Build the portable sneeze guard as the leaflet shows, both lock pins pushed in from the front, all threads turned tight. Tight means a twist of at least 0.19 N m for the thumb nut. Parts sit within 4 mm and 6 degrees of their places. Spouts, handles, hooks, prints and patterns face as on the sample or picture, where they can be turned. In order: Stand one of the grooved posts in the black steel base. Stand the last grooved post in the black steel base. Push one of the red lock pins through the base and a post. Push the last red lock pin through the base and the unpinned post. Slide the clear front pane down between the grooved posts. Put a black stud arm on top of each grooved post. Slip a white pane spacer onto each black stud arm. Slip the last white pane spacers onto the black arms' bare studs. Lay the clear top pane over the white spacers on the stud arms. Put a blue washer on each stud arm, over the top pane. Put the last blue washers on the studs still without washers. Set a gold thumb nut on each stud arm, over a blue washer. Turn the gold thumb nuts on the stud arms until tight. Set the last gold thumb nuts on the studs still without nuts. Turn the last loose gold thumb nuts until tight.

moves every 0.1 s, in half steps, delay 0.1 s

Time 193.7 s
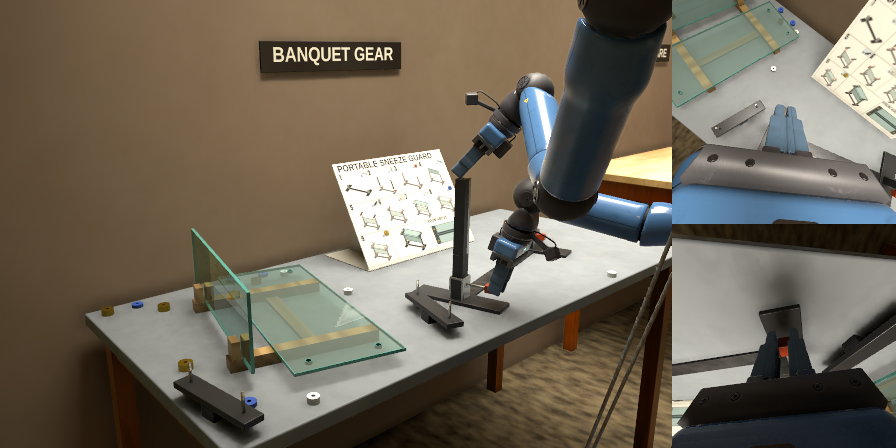C514 R586621566476596517441500420016e666568512 L565556581439575525537499593003e593550496

R489502509 L498532501495500496500
R487500513 L498532501
R484500516
R479500516
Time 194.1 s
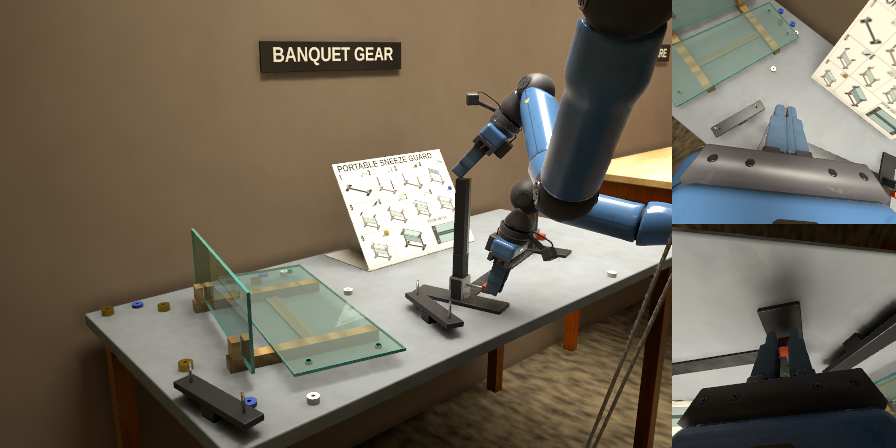C514 R585621567477596517440500420016e664567513 L565556581439575525537499593003e593550496

R474500519
R469500523
R469500523
R469500523
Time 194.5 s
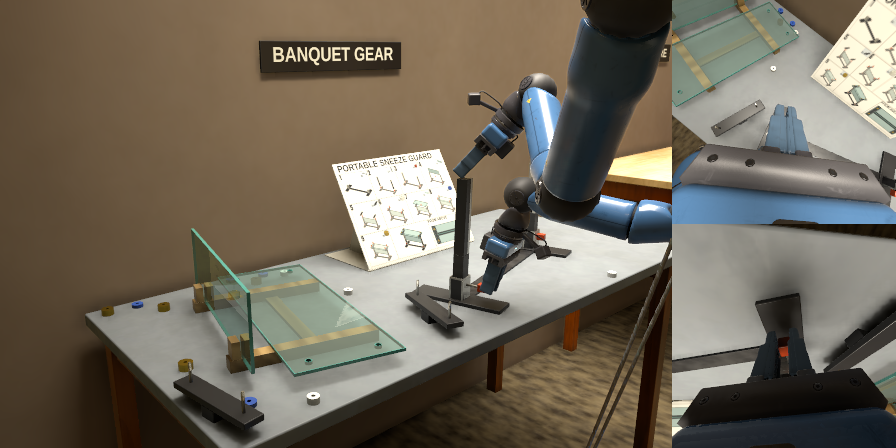C514 R582621569478596516440500420016e661567515 L566556580438575525537499593003e594550496

R469500523
R471500522
R471500522
R474500519
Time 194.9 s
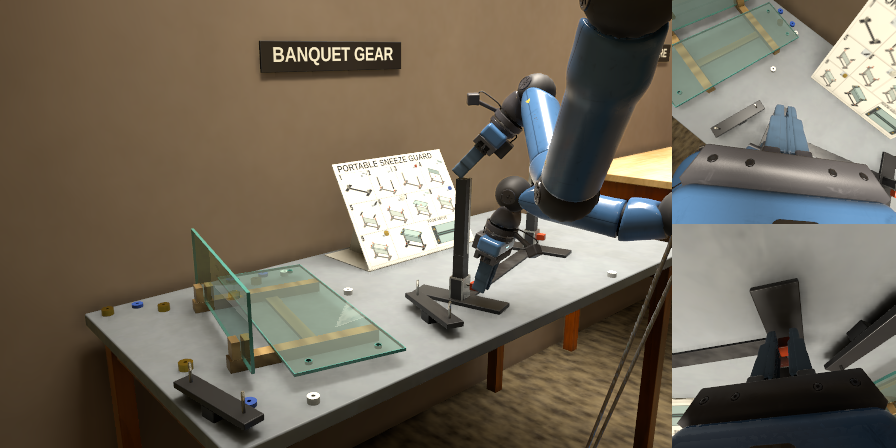C514 R579621572478596516440500420016e657566517 L566556581438574526537499593003e593550496

R478500517
hold
R483500511
hold
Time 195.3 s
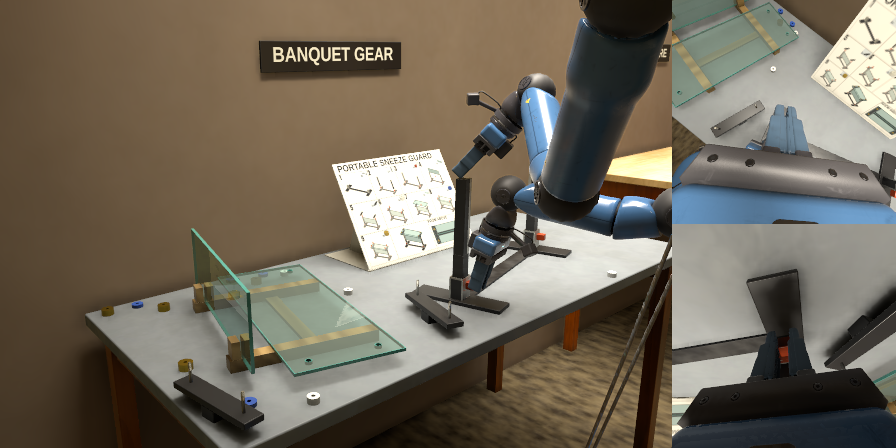C514 R577621573478596516440500420016e655565519 L566556581438574526537499593003e593550496

hold
R493500504501500502513
R498500501500500500500
R500500500500500500500
R500500500
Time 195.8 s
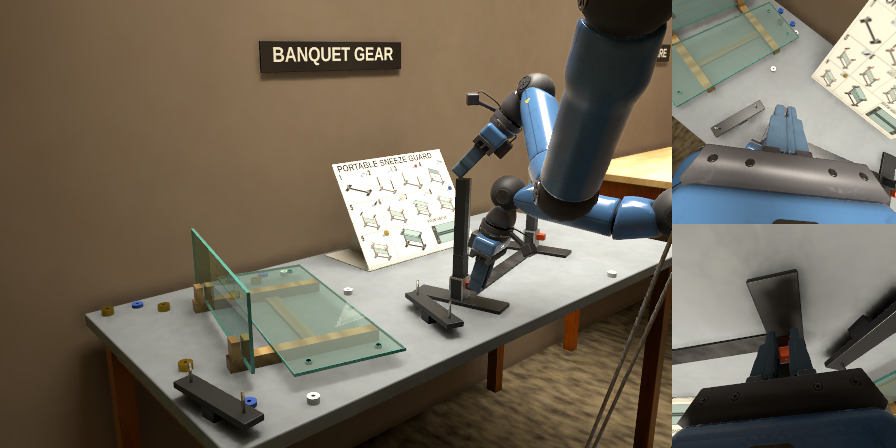C514 R577621573478596517440500420025e655566519 L565556581439575525537499593003e593550496

hold
hold
hold
hold
hold
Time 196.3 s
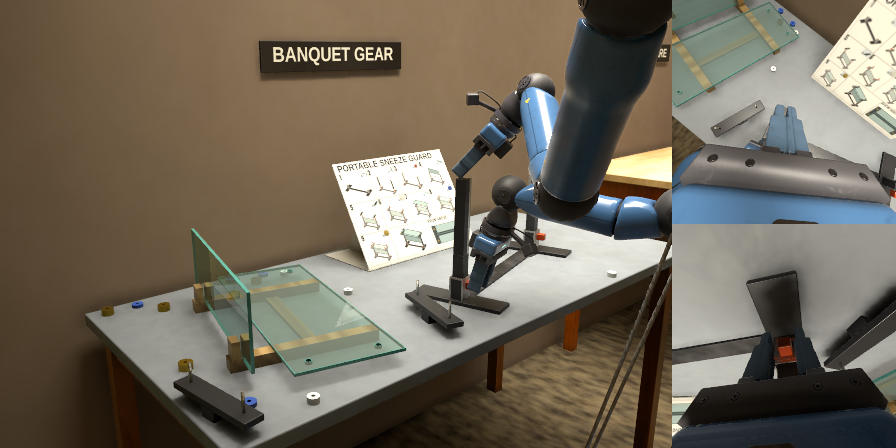C514 R577621573478596517440500420029e656566518 L565556581439575525537499593003e593550496

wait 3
R497504507
R497506507
hold
hold
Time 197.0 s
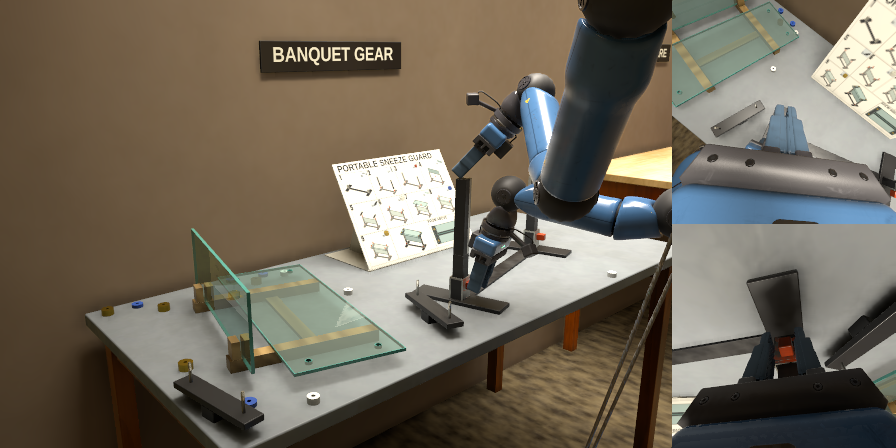C514 R577621573478596517440500420029e656566519 L565556581439575525537499593003e593550496

L497504499496500498527
L493480497498498497500
R499498503 L476470497504492492500
R502496499 L459478489508484487500
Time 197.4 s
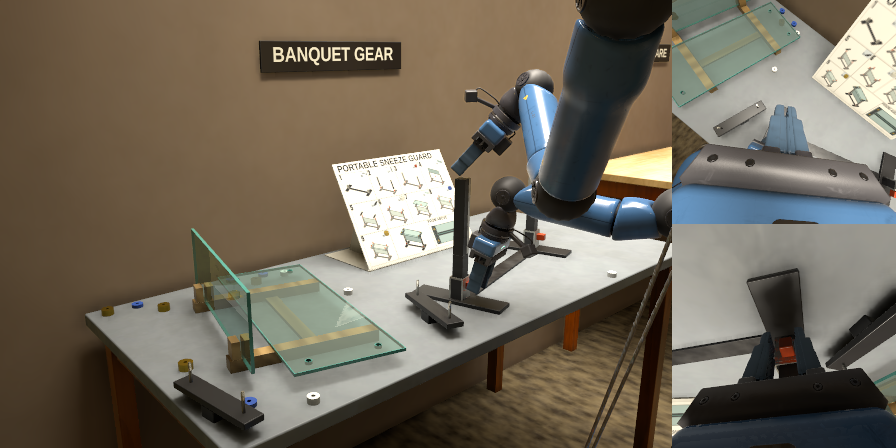C514 R577621574478596517440500420029e656566519 L565555580439575524536500593003e593550497

R502496496 L446496481512476485500
R502496496 L438508479513472484500
L435516481515472483500
R500498500 L435516481516472484500
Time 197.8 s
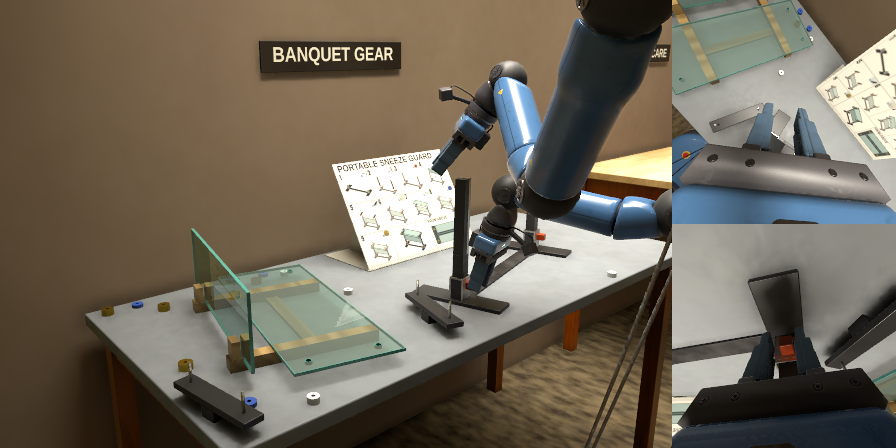C514 R578620573478596517440500420029e656566518 L552554577444581521517487598030e587549498

R502498499 L435516481516472484500
L435516478516472484500
R502498499 L437516477516472484500
R502496499 L437516477516472484500
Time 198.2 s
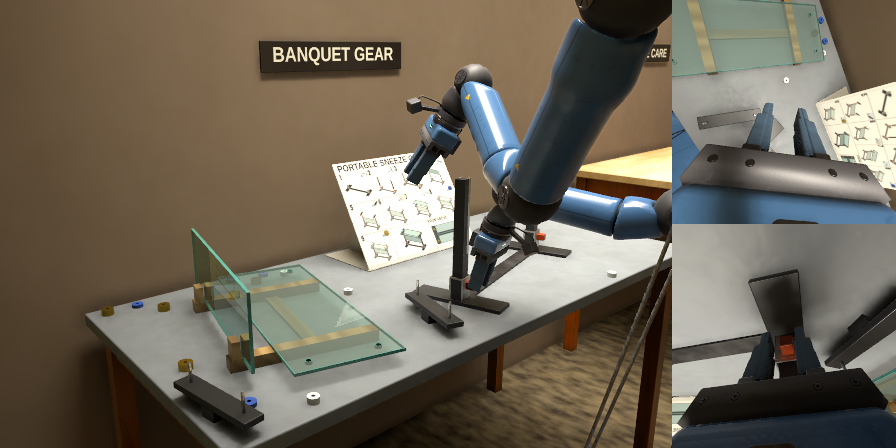C514 R578620573478596517440500420029e656566518 L537557572450585520493474596030e579551495

R502496499 L435514478516472484500
R502498499 L436514480516472484500
R502498499 L436516480516472484500
R501498497 L436516480516472484500
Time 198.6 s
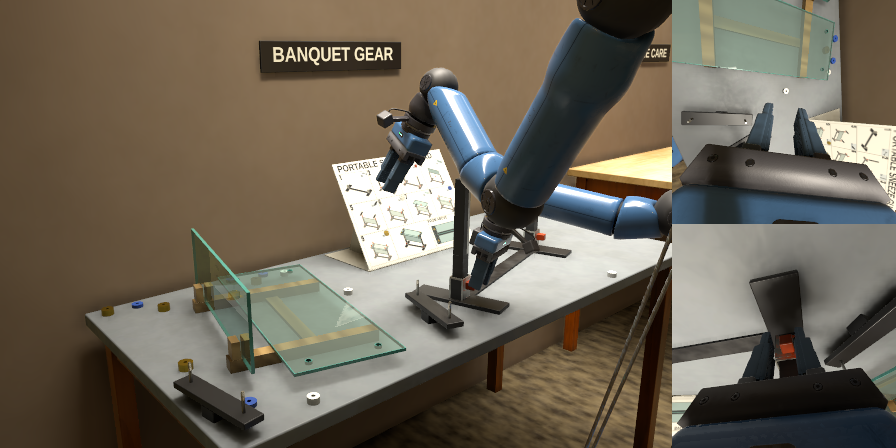C514 R578619573478596517440500420029e657566518 L523561568457588520469464588030e571552492

R501496497 L435514478516472484500
R502496499 L437514477516472484500
R502498499 L438514479516472484500
R503498498 L438514479517472486500
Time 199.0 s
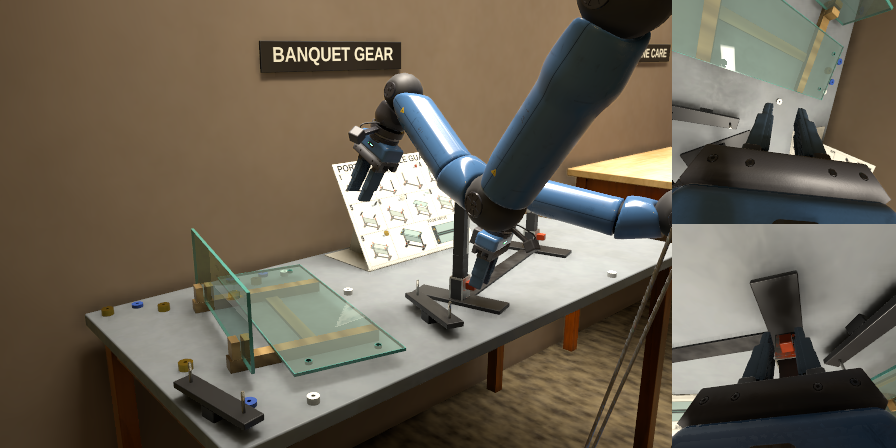C514 R578618573478596517440500420029e657566518 L509564563463590523447460574030e564552489

R503496498 L438512479517472486500
L438514479516472484500
R502498499 L438512479516472484500
R502498499 L438512479516472484500
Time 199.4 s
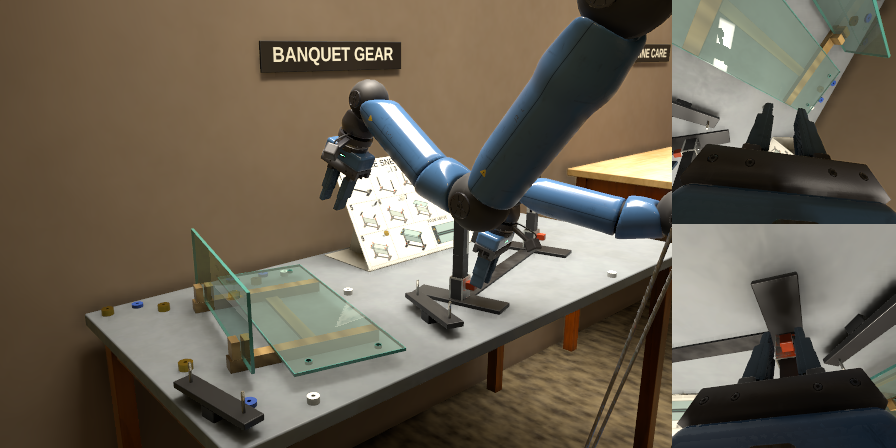C514 R579618572478596517440500420029e657566517 L495567558468591527428459555030e556551486

R502496499 L437514477516472484500
R502496499 L438512479519472485500
R502496499 L440512478519472485500
R502496499 L440512478516472484500
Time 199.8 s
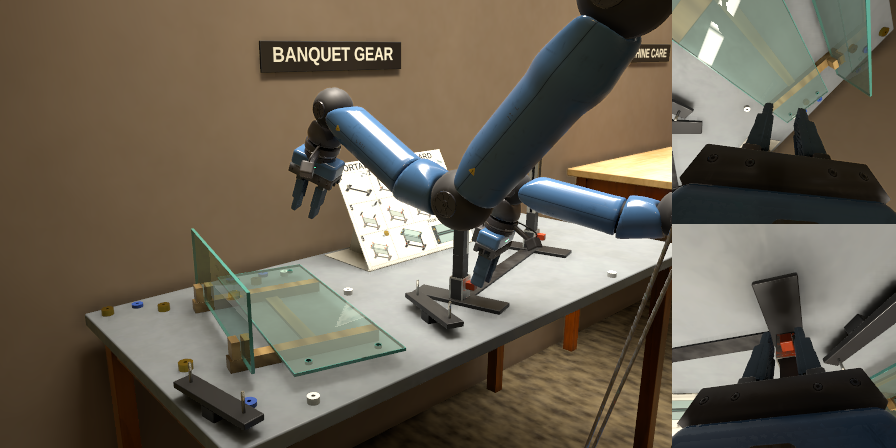C514 R579617572478596517440500420029e658566517 L482570554473591532415462535030e549549483

R502496499 L440512478516472484500
L440510478517472486500
R502498499 L440510475517472486500
R502496499 L440512475516472484500
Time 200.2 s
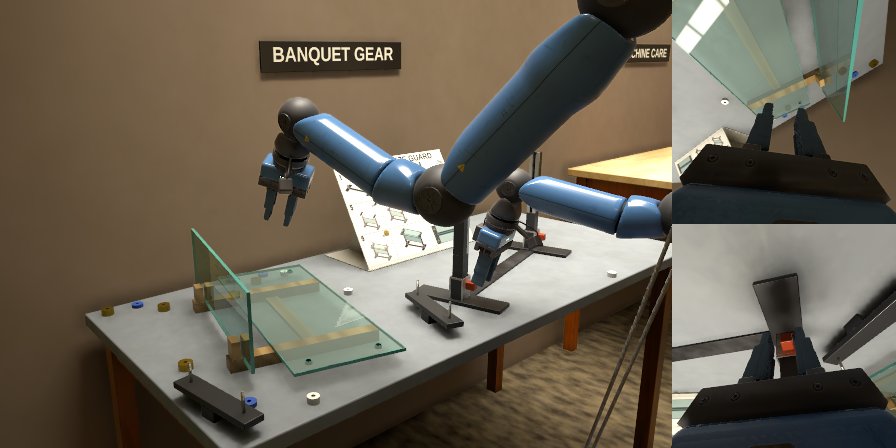C514 R579617572478596517440500420029e658566517 L467573549476589539405471508030e541546479

R501496497 L440510478516472484500
R501496497 L440510478517472486500
R502498499 L441510477517472486500
R502498499 L443510475517472486500
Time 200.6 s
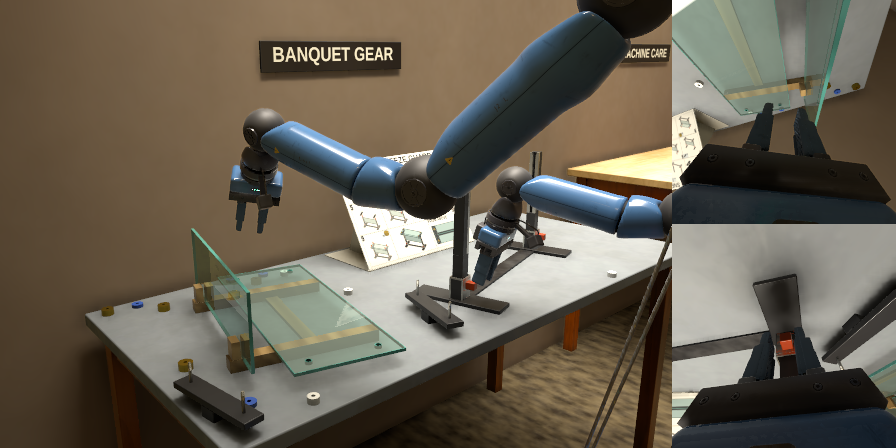C514 R580616572478596517440500420029e658566517 L454575543477586545403483484030e534543476

R502496499 L441508477517472486500
R502496499 L446508476517474486500
R502498499 L458504480513480491500
R502498499 L472502487508486494500
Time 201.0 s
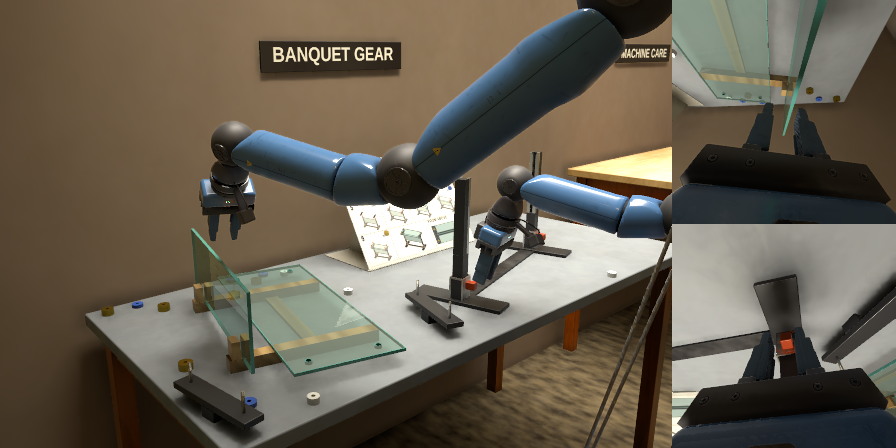C514 R580615571478596517440500420029e658566517 L441578538477583551407497463030e527538473

L487500494
hold
L500500500500500500500
hold
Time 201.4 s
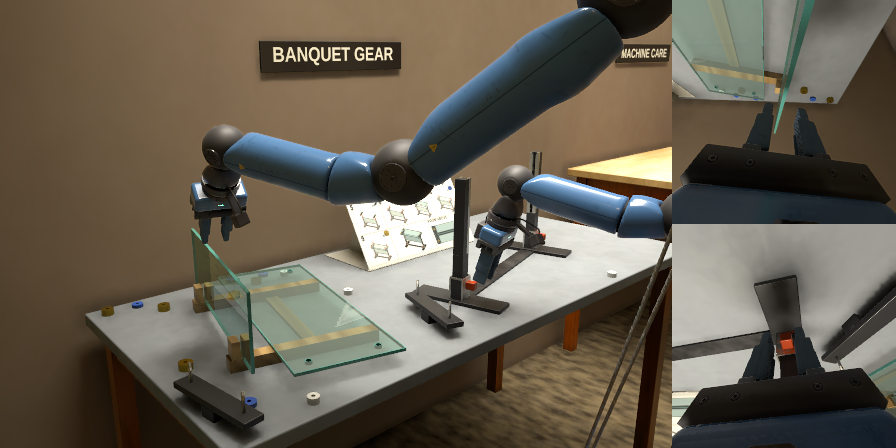C514 R580615571478596517440500420029e658566517 L439578537476582552409499459030e525536472

hold
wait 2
R502498499
R502496496
hold
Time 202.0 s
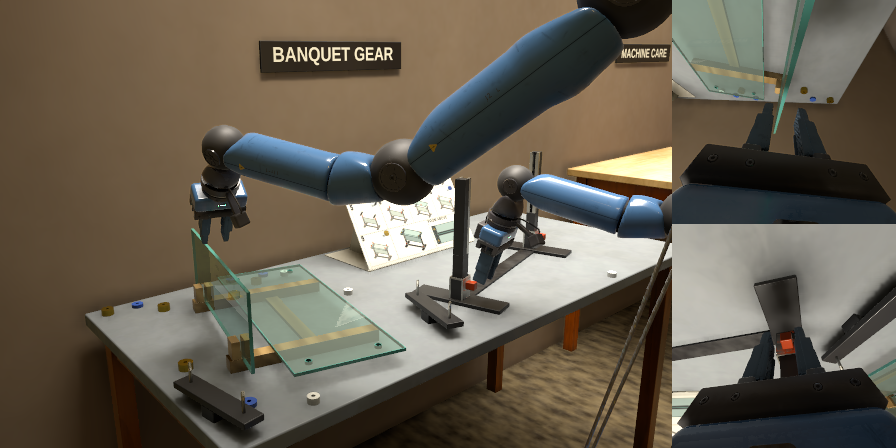C514 R580615571478596517440500420029e659566517 L439578537476582552409500459030e524536472

hold
hold
L499508503
L499518506
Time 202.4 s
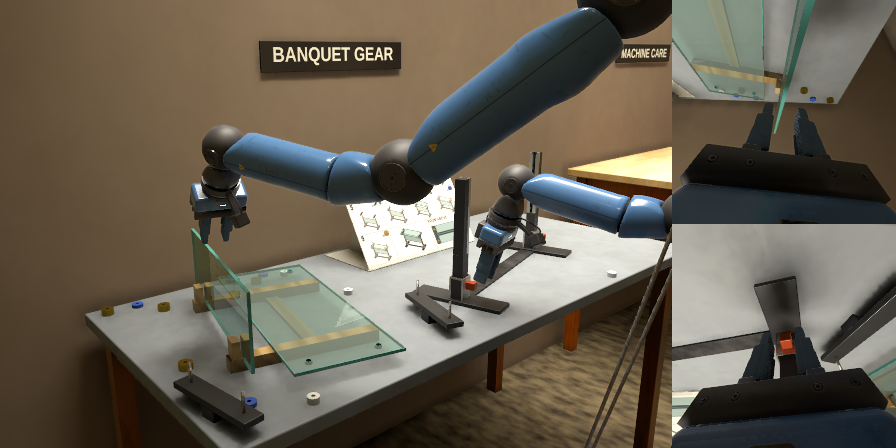C514 R580615571478596517440500420029e659566516 L438578537476582552409500459030e524536472

L498526508
L498530508
L498532508500498500500
L498532508
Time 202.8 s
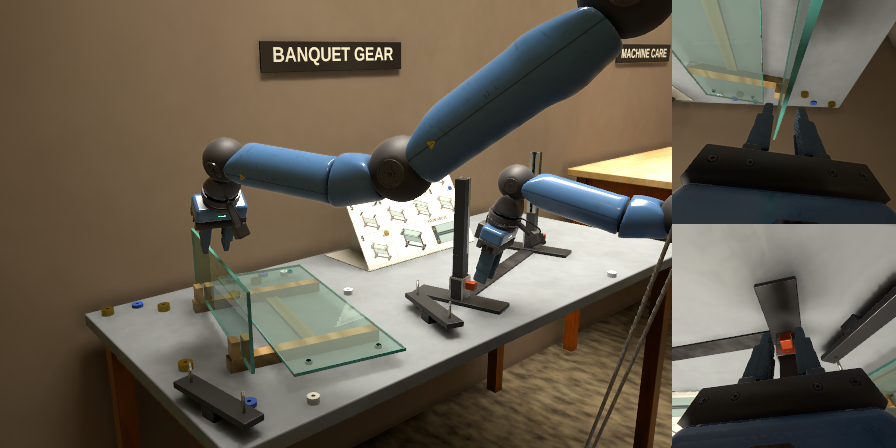C514 R580615571478596517440500420029e659566516 L438583539476582552409500459030e524535473

L498528508
L497522507500500500470
L498512504
L500504500
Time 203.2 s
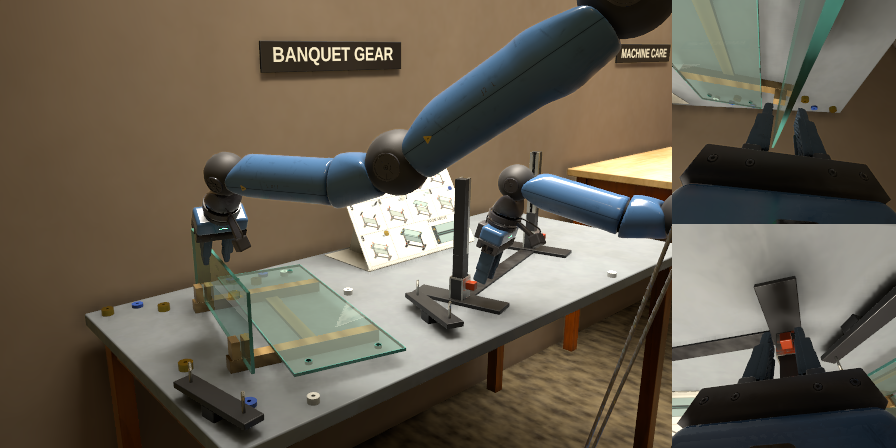C514 R580615571478596517440500420029e659566516 L437590541476582552409500459030e523533474

hold
hold
L500500500
hold
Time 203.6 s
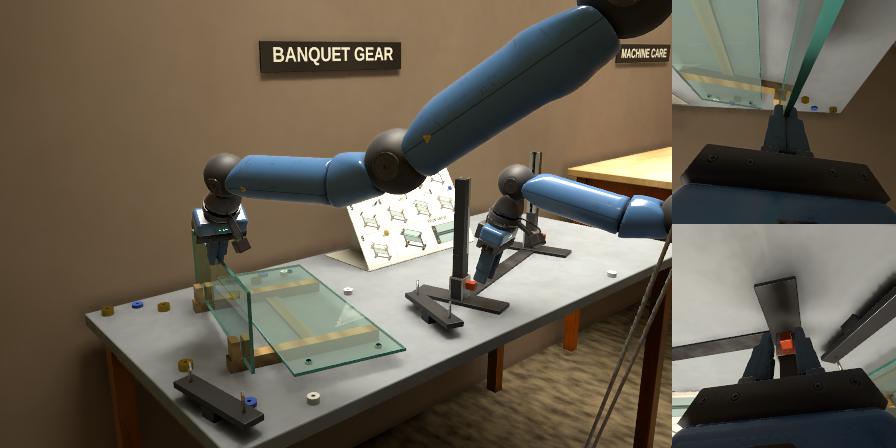C514 R580615571478596517440500420029e659566516 L437590541476582552409500459006e522532474

hold
hold
R502500499 L500486500
R504500499499500498500 L500470500
R508502497499498498500 L503444505
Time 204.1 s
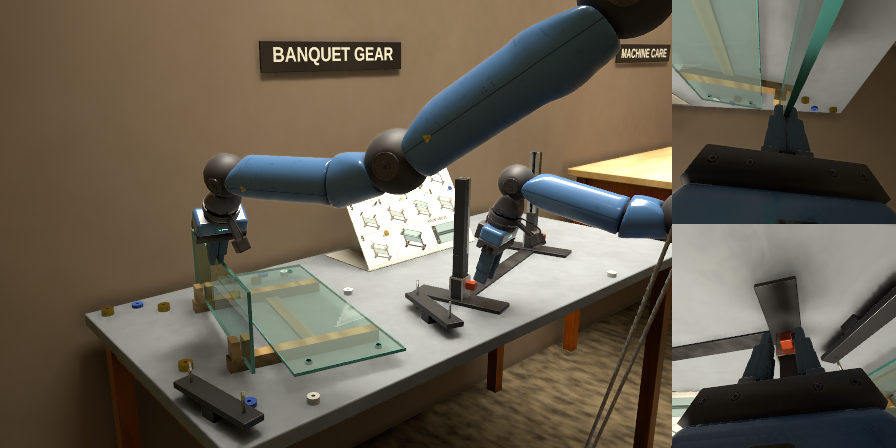C514 R580615571478596517440500420029e659567516 L438590541476582552409500459006e523533474

R509502496 L514426507500504500500
R513502494502498499500 L540432524502508499500
R513502494501498497500 L563446544502514499500
R511502495501498497500 L576458553499516498500
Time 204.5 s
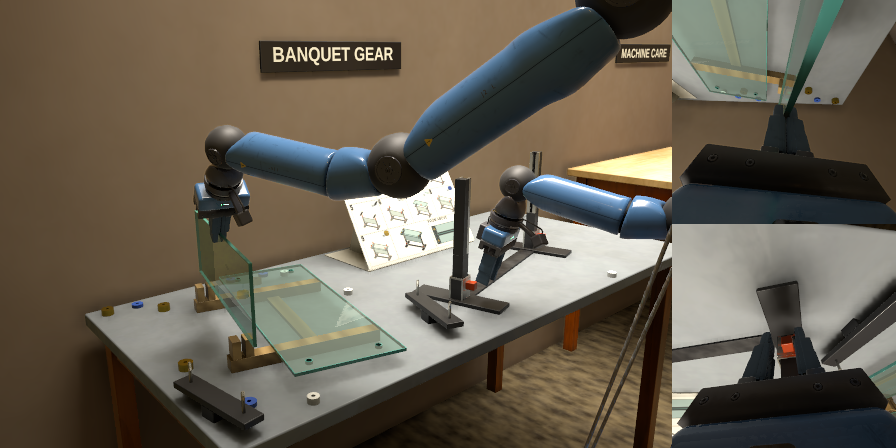C514 R582616570479596516441501419029e660567516 L441577543478583552408500461006e525534475

R511502498 L580462555499518498500
R509504496501498497500 L583464556500518500500
R511504495 L586464553500518500500
R513504494 L585462552500518500500
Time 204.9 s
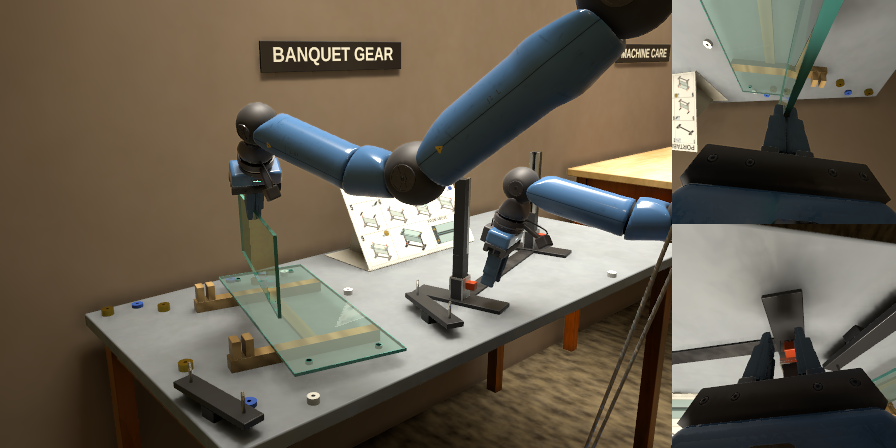C514 R584616570480597516442502419029e661567515 L456571553485584553404501472006e531538480

R511502495501498497500 L585462552500518500500
R511502495 L586462553499518498500
R511504495 L586464551499516498500
R511504495501498497500 L585462549500516500500
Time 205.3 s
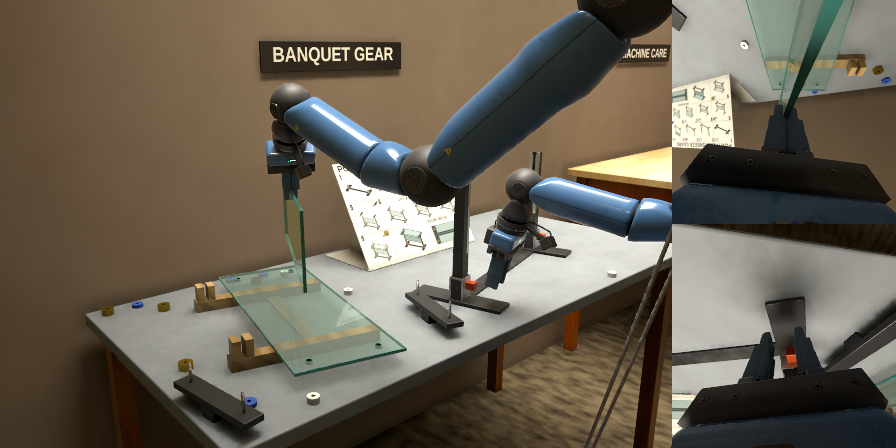C514 R586617568482597516443504418029e662567514 L477562566494584553401501486006e537540486

R509502496 L585462549500518500500
R509502496 L585460549500518500500
R512504497501498497500 L587462548498516501500
R512504497 L586464546498516501500
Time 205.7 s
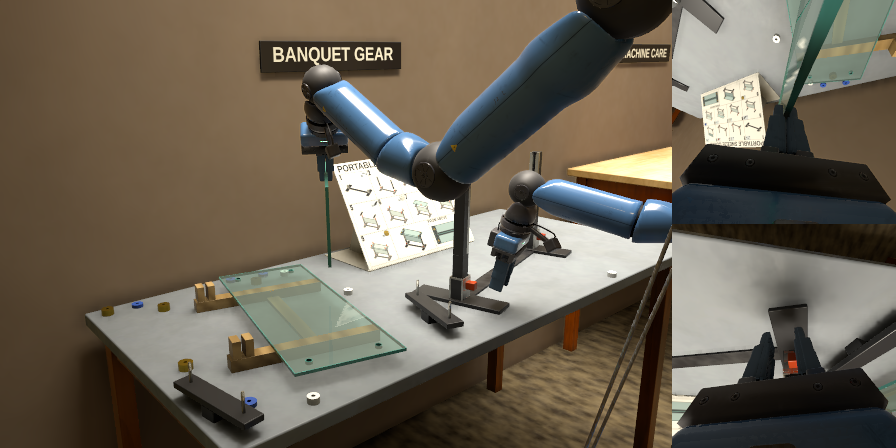C514 R588618568483597516444505417029e664568513 L496555578501585553400502499006e543539492

R511504495 L586462546500516500500
R509504496501498497500 L586460546502516499500
R509502496 L586462543500516500500
R509502496 L586464543500516500500
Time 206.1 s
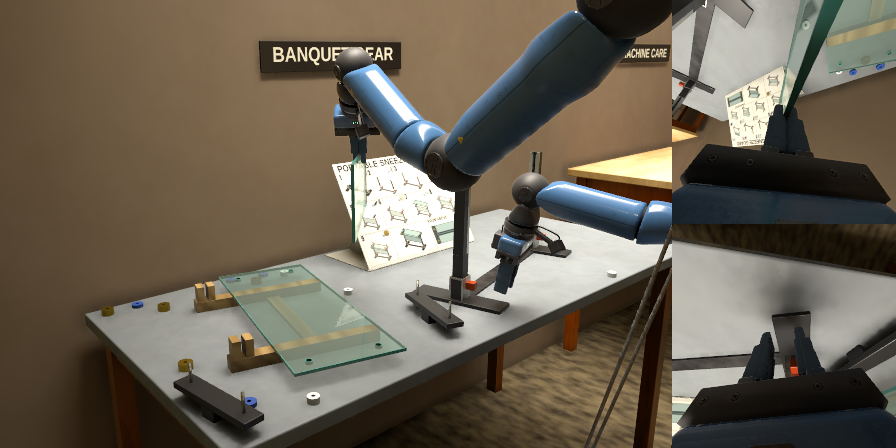C514 R591619567485598516445506416029e665568512 L515547588507585552401501511006e549536500

R511504495501498497500 L586462543500516500500
R511504495 L588462542500516500500
R511504495 L588460542501516502500
R511502495501498497500 L588462542501516502500
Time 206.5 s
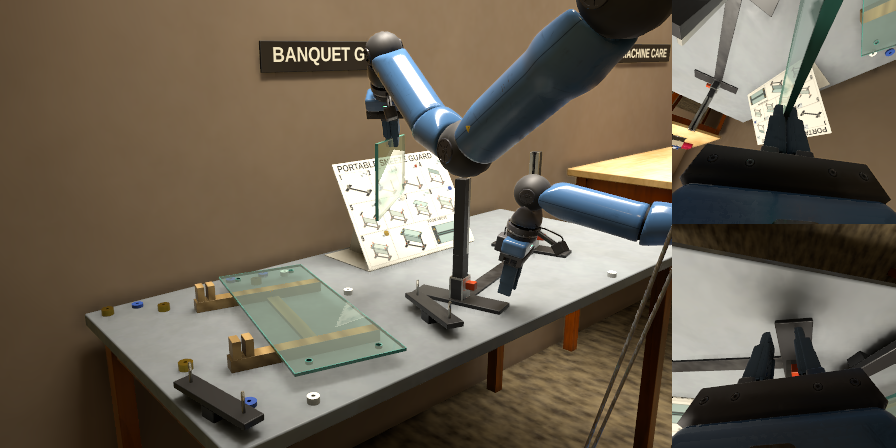C514 R593620566487598517447507416029e666568511 L534540598513586550403501523006e556532508

R509502496 L587462541500516500500
R509504496 L587462541500514500500
R509504496501498497500 L589462540500514500500
R509502496 L590462538503514501500
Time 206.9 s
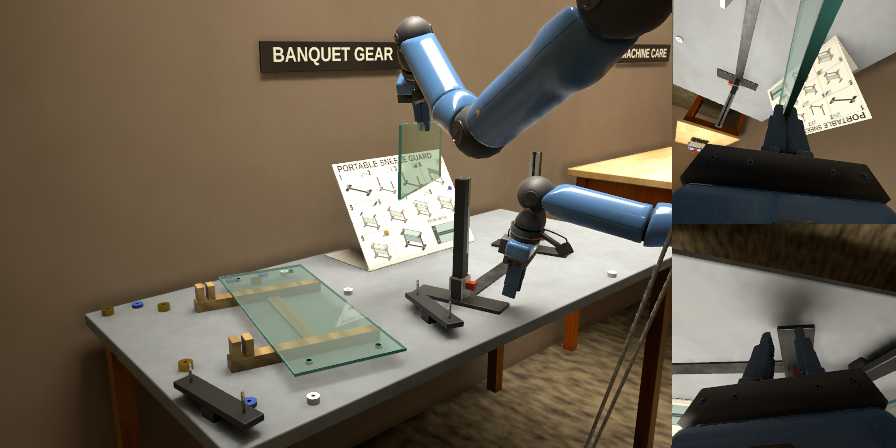C514 R595621565488598517447508415029e668568510 L554533608518586547406501535006e564525516

R511502495501498497500 L588462538503514501500
R511504495 L589464537502516499500
R511504495 L591466536502516499500
R511502495501498497500 L592470537504514499500
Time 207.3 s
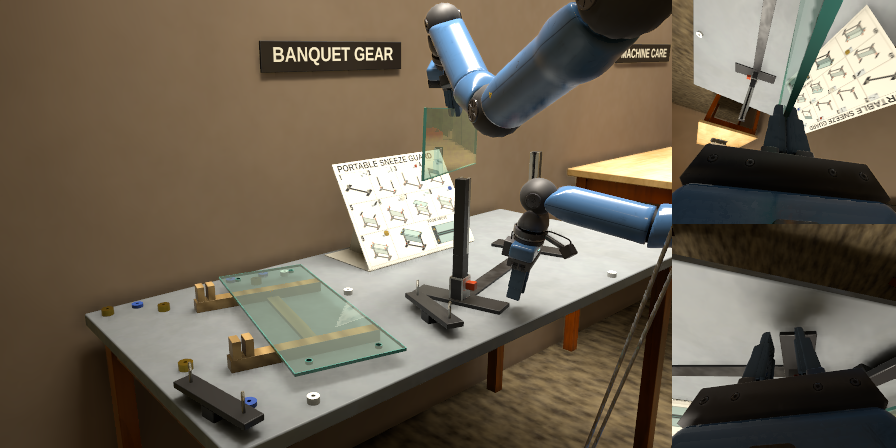C514 R597622565490598517449509415029e669568509 L571526616523586546410500544006e572516523

R509502496 L594474536504514499500
R509504496501498497500 L594480533505514497500
R509504496 L590486531507512496500
R507502496 L569490524507510496500
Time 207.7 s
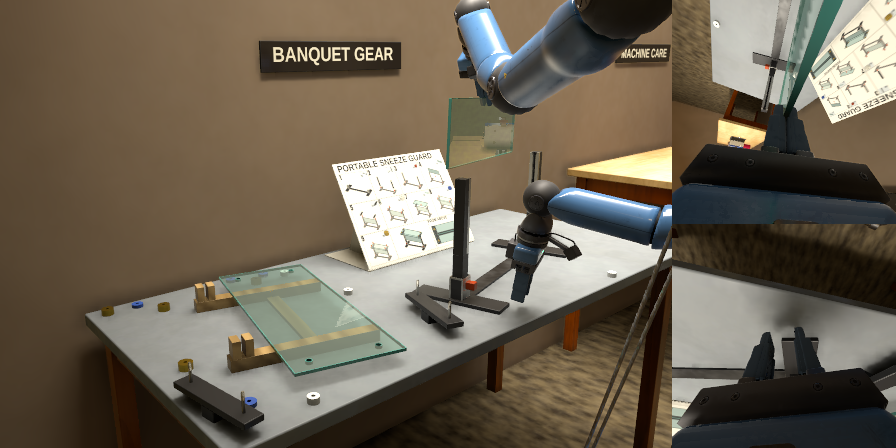C514 R599623564491598517450510414029e670568509 L594521625530584545416500555006e582507528

R505500497 L546494515505506497500
L519496507502502499500
L504496499
hold
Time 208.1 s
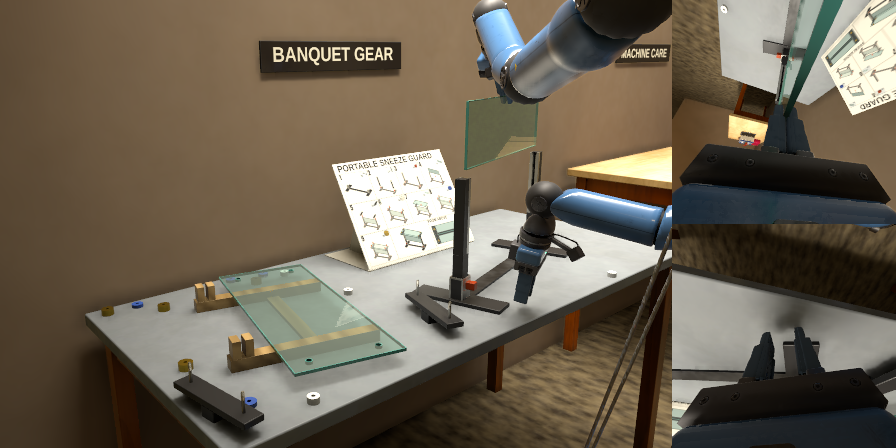C514 R601624563491598517450511414029e671568508 L606520630534582546419500559006e586504529

hold
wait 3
L501494497
hold
hold
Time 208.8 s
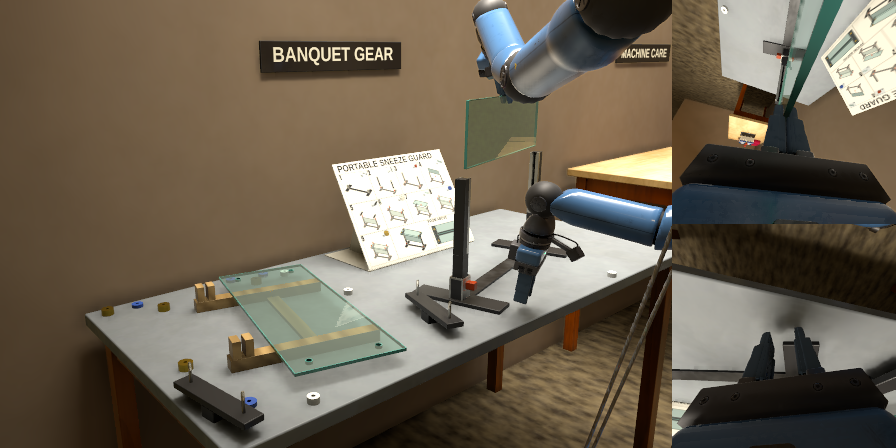C514 R600624563492598517450511414029e671568508 L605520630534582546419500559006e586504529

hold
L501504497502502499500
L501512497
L499516496
L501514497
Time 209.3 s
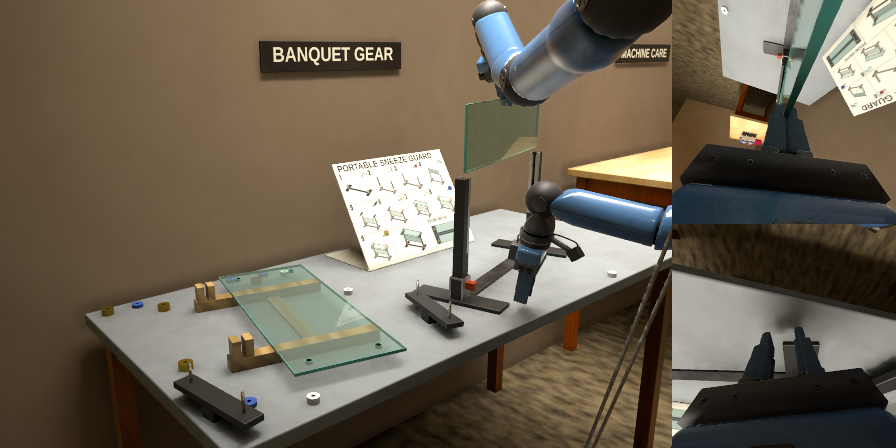C514 R600624563492598517450511414029e671568508 L606522629535582546420500560006e586505529

L501512497
L501510497
L501510497
L501512497
